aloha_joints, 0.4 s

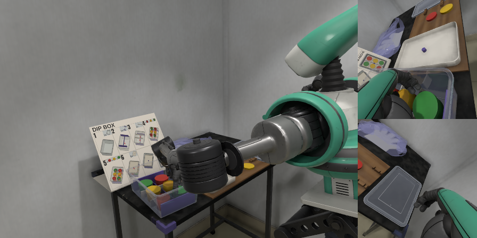R joints -31 57 64 140 74 -85 18, 354 -386 998, 1 -1 -100, 100 1 1, 66, tips 15 6 125, 24 88 126, 6 87 126, -10 40 66, -22 39 60. L joints 80 82 -85 109 106 -48 -39, 462 293 856, -1 0 -100, -57 82 1, 61, tips 15 -8 124, 23 -84 126, 7 -84 126, -10 -40 66, -21 -39 59. Torso joints 224. Base. Camera -221 845 1341, 74 -62 -24, -65 -76 -5
[1.393, 1.434, -1.476, 1.898, 1.849, -0.836, -0.677, 0.63, 0.015, -0.008, 0.124, 0.023, -0.084, 0.126, 0.007, -0.084, 0.126, -0.010, -0.040, 0.066, -0.021, -0.039, 0.059, -0.549, 0.988, 1.112, 2.443, 1.284, -1.486, 0.318, 0.69, 0.015, 0.006, 0.125, 0.024, 0.088, 0.126, 0.006, 0.087, 0.126, -0.010, 0.040, 0.066, -0.022, 0.039, 0.060, 0.224, 0.000, 0.000, 0.000]

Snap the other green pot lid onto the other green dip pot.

[1.394, 1.433, -1.474, 1.898, 1.848, -0.838, -0.674, 0.35, 0.015, -0.023, 0.124, 0.023, -0.070, 0.126, 0.006, -0.068, 0.126, -0.010, -0.040, 0.066, -0.022, -0.039, 0.059, -0.549, 0.988, 1.112, 2.443, 1.284, -1.486, 0.318, 0.69, 0.015, 0.006, 0.125, 0.024, 0.087, 0.126, 0.006, 0.087, 0.126, -0.010, 0.040, 0.066, -0.021, 0.039, 0.060, 0.224, 0.000, 0.000, 0.000]
